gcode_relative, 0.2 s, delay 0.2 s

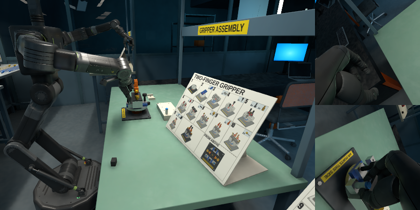R 458 -270 113, 34 11 -93, -24 97 3, 5, tips 16 34 124, 15 62 125, 7 45 63, -10 43 55, -22 42 50. L 510 425 327, 0 1 -100, -100 0 0, 17, tips 15 -24 124, 16 -69 126, 7 -43 74, -10 -40 66, -21 -39 60. Base. Camera 423 -1213 429, 19 92 -35, 98 -20 0

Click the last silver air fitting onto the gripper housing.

T1 G91 G1 X0.0 Y-0.1 Z24.1 A0.0 B0.3 C-1.5 S13.8
T1 M100 (middle) 0.0 -1.5 4.6
T1 M100 (ring) 0.1 -1.1 4.1
T1 M100 (little) 0.0 -0.1 1.6
T2 G91 G1 X0.3 Y-0.2 Z-0.1 A0.0 B0.0 C0.0 S16.7
